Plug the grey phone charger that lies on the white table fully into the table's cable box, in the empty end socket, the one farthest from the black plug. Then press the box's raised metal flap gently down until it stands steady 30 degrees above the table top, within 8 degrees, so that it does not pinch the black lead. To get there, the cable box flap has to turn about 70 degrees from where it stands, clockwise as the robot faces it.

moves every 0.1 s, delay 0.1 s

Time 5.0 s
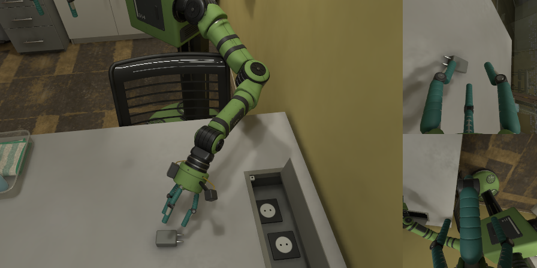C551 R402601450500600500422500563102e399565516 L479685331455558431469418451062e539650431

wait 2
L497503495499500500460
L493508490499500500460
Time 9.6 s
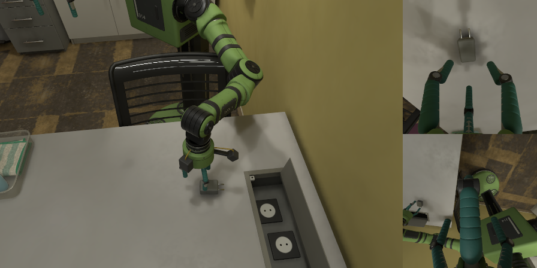C551 R402601450500600500422500563102e399565516 L497687364500600496540497408072e532645425

L500502500502492498500
L500501500
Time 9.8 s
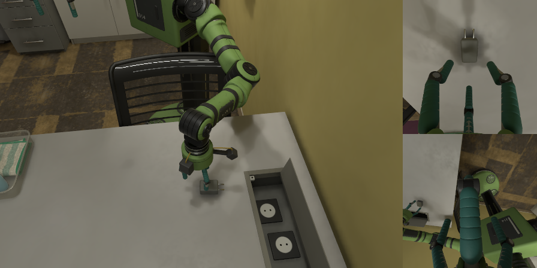C551 R402601450500600500422500563102e399565516 L497688364502600499548499412072e530645424

hold
hold
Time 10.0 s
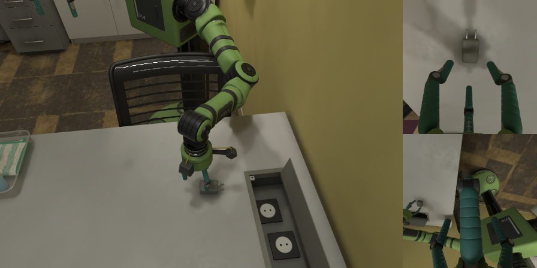C551 R402601450500600500422500563102e399565516 L497688364502600500551499414072e529646424

hold
hold
L501506500500500503500
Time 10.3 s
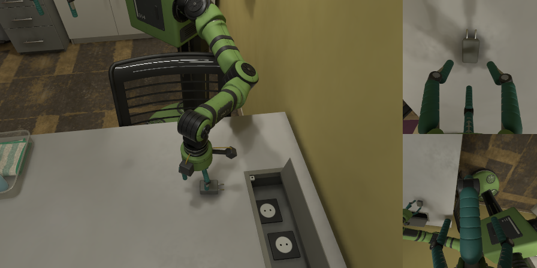C551 R402601450500600500422500563102e399565516 L497688364503600500551499414072e529646424

L502513500500500506500
L503521500500500509500
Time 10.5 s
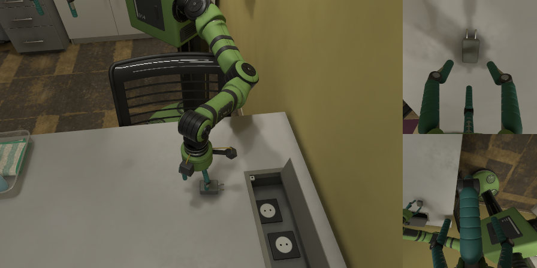C551 R402601450500600500422500563102e399565516 L497689364501600500551500414072e529646424

L502525499500500510500
L501527499
